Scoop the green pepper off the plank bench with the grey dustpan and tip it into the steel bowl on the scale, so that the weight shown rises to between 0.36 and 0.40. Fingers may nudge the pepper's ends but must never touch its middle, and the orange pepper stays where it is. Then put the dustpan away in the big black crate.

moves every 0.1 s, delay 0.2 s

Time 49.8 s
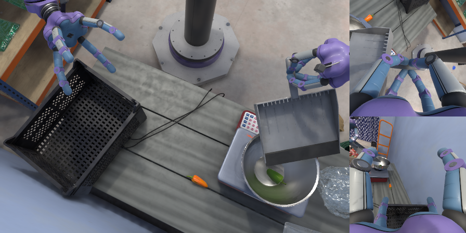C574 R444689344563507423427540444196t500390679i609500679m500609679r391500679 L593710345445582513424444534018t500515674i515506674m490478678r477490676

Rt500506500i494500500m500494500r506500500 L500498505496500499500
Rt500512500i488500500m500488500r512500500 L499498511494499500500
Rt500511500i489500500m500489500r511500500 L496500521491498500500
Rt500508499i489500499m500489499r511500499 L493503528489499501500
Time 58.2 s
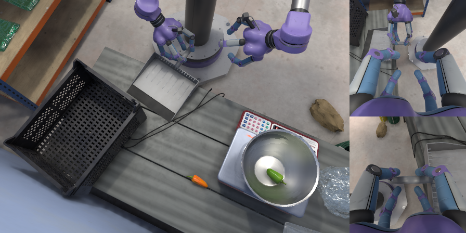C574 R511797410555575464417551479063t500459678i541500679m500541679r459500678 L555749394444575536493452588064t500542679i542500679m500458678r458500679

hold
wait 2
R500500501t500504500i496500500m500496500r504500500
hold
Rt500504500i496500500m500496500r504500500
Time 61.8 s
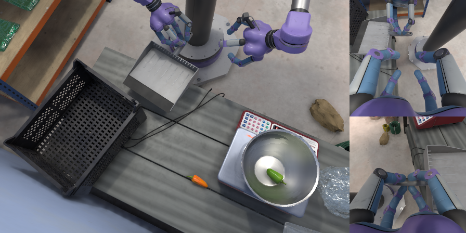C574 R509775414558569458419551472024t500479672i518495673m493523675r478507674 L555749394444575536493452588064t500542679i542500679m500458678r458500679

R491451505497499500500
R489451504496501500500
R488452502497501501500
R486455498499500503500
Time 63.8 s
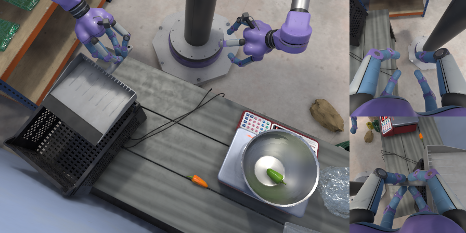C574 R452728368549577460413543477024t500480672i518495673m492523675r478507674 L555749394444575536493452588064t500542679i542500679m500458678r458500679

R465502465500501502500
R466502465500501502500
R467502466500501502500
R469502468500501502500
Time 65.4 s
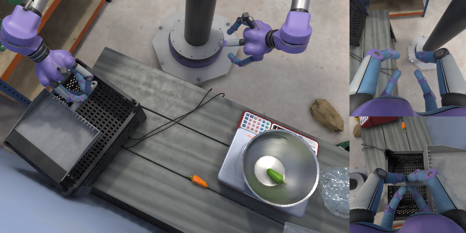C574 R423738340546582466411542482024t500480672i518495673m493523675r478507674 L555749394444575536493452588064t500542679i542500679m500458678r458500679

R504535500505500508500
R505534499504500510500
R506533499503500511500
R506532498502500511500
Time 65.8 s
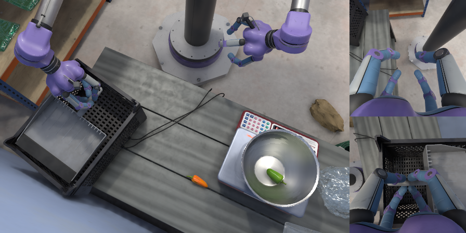C574 R425754340540588473408537485023t500480672i518495673m493523675r478508674 L555749394444575536493452588064t500542679i542500679m500458678r458500679

R505529499501501511500
R504525499500501510500
R503523499499501509500
R503521499498501508500
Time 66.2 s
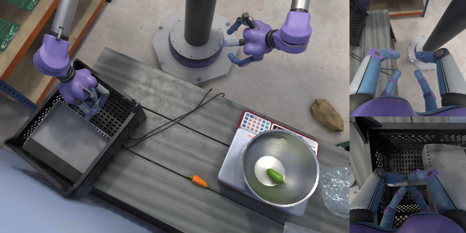C574 R427768340527593477404525486023t500481671i519494673m493523675r478509673 L555749394444575536493452588064t500542679i542500679m500458678r458500679

R503519500498501507500
R502515499498501505500
R501510499498500504500
R501507500
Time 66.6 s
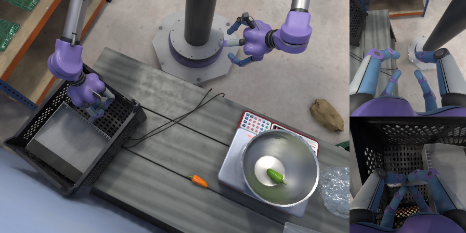C574 R428776340519595476402516487023t500481671i519494673m493523675r478509673 L555749394444575536493452588064t500542679i542500679m500458678r458500679

R501504500
hold
R499500499
hold
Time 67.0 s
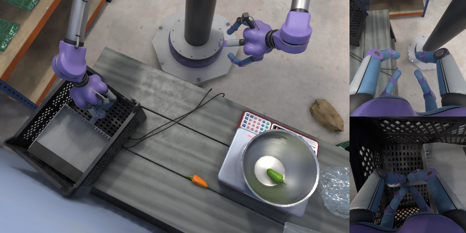C574 R428779340516596476402514487022t500481671i519494673m493522675r479509673 L555749394444575536493452588064t500542679i542500679m500458678r458500679

hold
hold
hold
R499500498
R499501498
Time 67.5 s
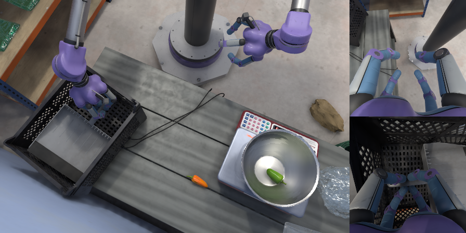C574 R428779340516596476402513487022t500481671i519494673m493522675r479509673 L555749394444575536493452588064t500542679i542500679m500458678r458500679

hold
hold
hold
Rt500508497i483506489m507478486r519491489
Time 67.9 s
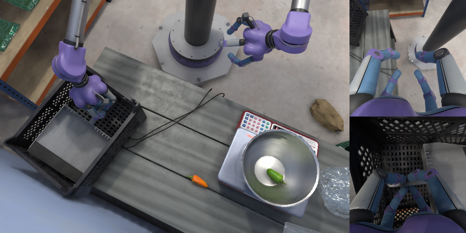C574 R428779340516596476402513487022t500481671i519494673m493522675r479509673 L555749394444575536493452588064t500542679i542500679m500458678r458500679

R500501499t500504499i489506492m507484490r513491492
Rt500501501i493506495m507488493r509491495
Rt500499502i496506497m507491495r507491497
Rt500498502i497506498m507493496r504491498
Rt500497502i498506499m507495497r503491499
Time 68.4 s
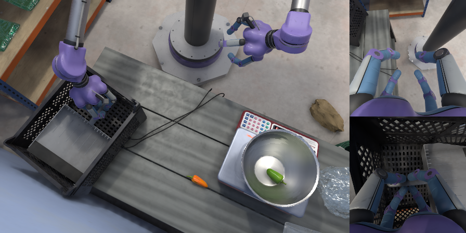C574 R428780340516596476402513487023t500481672i519494673m493523675r479509673 L555749394444575536493452588064t500542679i542500679m500458678r458500679

Rt500497502i499506499m507496497r502491499
Rt500497502r502492500
Rt500497502i499505499m507496498r502493500
Rr502494499
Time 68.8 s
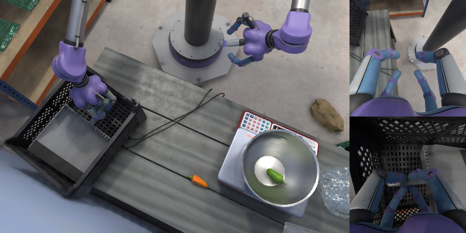C574 R428779340516596475402513487026t500478673i522495675m493524676r477507674 L555749394444575536493452588064t500542679i542500679m500458678r458500679

R499501499499501501500t500496502i500504499m507497498r500494500
R498502499499502501500t500496502i501504499m507498498r499495500
R497503500499502502500t500496502i503502501m504500500r500496500
R496503500500503501500t500499501i501501501m501501501
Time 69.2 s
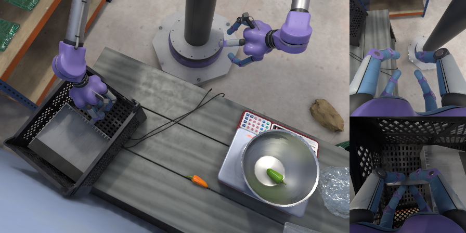C574 R428779339516595475402513487029t500476675i523498675m496524676r475504676 L555749394444575536493452588064t500542679i542500679m500458678r458500679

R496504500500504500500t500500501i501500501
R496503500499503501500t500500502i503500503m500502503r498500503
Rt500500502i502500503m500502503
Rt500502501m500500502r500500502
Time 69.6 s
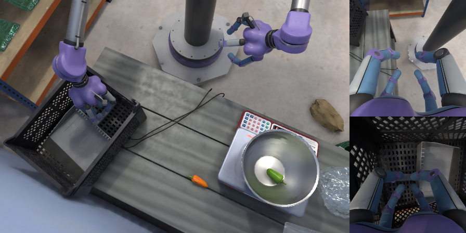C574 R426781339514595474401512492031t500473676i524500675m500524676r475500676 L555749394444575536493452588064t500542679i542500679m500458678r458500679

Rt500504501i498500501m500497501r504500501
Ri496500500m500496500
R500500500t500504500i496500500m500495500r505500500
Rt500505500i496500500m500495500r506500500
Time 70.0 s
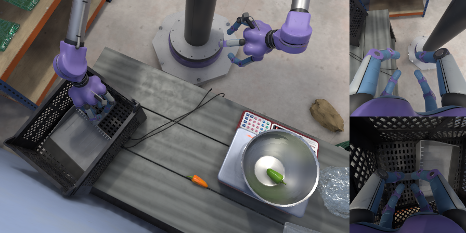C574 R426781339513595473401511492031t500475679i526500678m500525679r474500679 L555749394444575536493452588064t500542679i542500679m500458678r458500679

Rt500505500i496500500m500495500r506500499
Rt500505500i496500500m500495500r506500499
Rt500505500i495500500m500495500r506500500
Rt500505500i495500500m500495500
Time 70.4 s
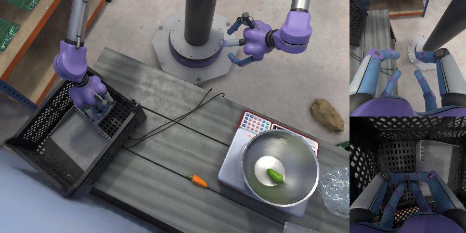C574 R426781339513595473401511492019t500481679i522500679m500519679r480500679 L555749394444575536493452588064t500542679i542500679m500458678r458500679

Rt500505500i495500500m500494500r505500500
Rt500505500i495500500m500494500r506500500
R499498499t500489500i508500500m500510500r490500500
R499493498t500479500i521500500m500527502r480500499
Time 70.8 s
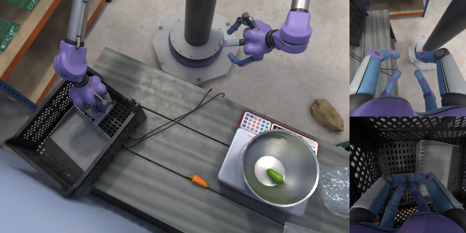C574 R426781339513595473401511492007t500487679i516500679m500514679r486500679 L555749394444575536493452588064t500542679i542500679m500458678r458500679

R498487498t500469500i529500500m500529500r464500501
R496480497500501501500t500474499i532500500m500531499r468500500
R495474495t500479499m500522498r477500499
R495470495500500501500m500514499r489500499
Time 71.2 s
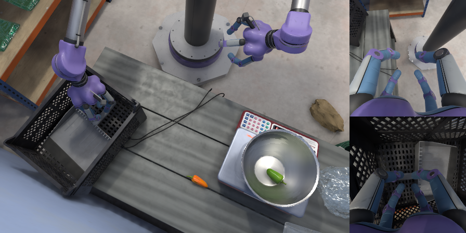C574 R425778339513595473401511492047t500467680i532500679m500533680r468500679 L555749394444575536493452588064t500542679i542500679m500458678r458500679

R495467497500500501500t500494500
R495462498499501502500
R496457500499501502500
R498455503499501502500
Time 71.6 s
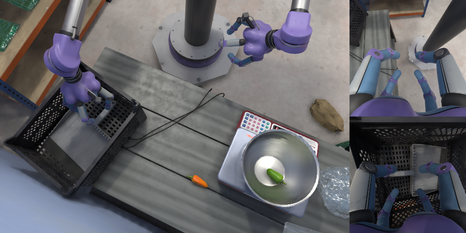C574 R423766337511596472401509493089t500446679i554500679m500554679r446500679 L555749394444575536493452588064t500542679i542500679m500458678r458500679

R500455506498500503500
R503456513498500503500
R506458519499501502500
R509460523499501502500
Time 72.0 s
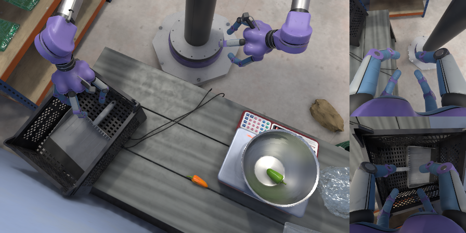C574 R422746338506595470400505494090t500445679i555500679m500555679r446500679 L555749394444575536493452588064t500542679i542500679m500458678r458500679

R510461525499500503500
R510462525499500503500
R509466522499501502500
R507475517499500501500
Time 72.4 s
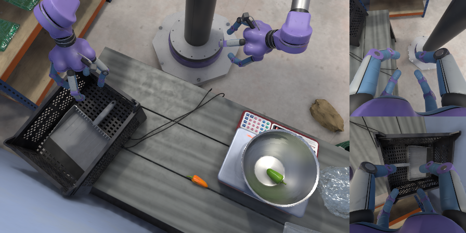C574 R425728348501594467400500495090t500445679i555500679m500555679r446500679 L555749394444575536493452588064t500542679i542500679m500458678r458500679

R505485511500500501500
R502493505
hold
hold
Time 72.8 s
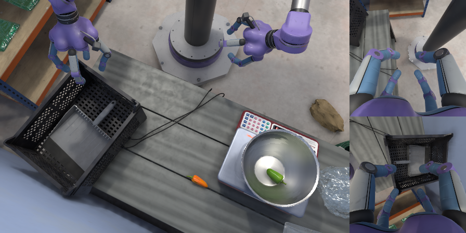C574 R428718355498594465400497496090t500445679i555500679m500555679r446500679 L555749394444575536493452588064t500542679i542500679m500458678r458500679

hold
hold
hold
R501500501
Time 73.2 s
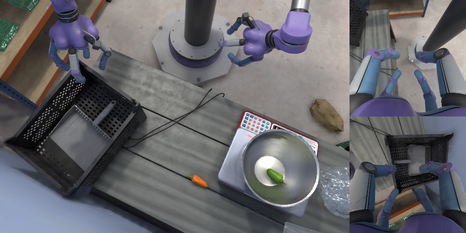C574 R429717356498594465400496496090t500445679i555500679m500555679r446500679 L555749394444575536493452588064t500542679i542500679m500458678r458500679

hold
hold
hold
hold
hold
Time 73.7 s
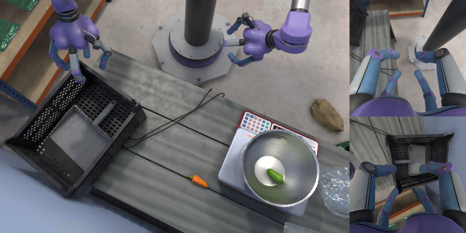C574 R429717356498594465400496496090t500445679i555500679m500555679r446500679 L555749394444575536493452588064t500542679i542500679m500458678r458500679

hold
hold
hold
hold
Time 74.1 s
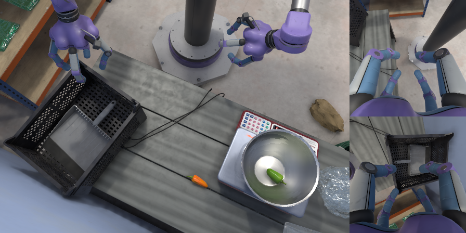C574 R429717356498594465400496496090t500445679i555500679m500555679r446500679 L555749394444575536493452588064t500542679i542500679m500458678r458500679

hold
hold
hold
hold
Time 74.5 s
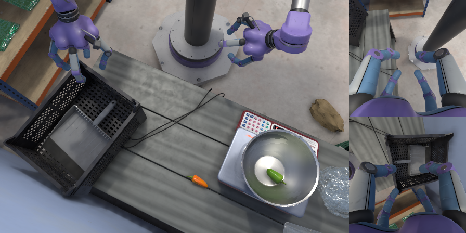C574 R429717356498594465400496496090t500445679i555500679m500555679r446500679 L555749394444575536493452588064t500542679i542500679m500458678r458500679

done
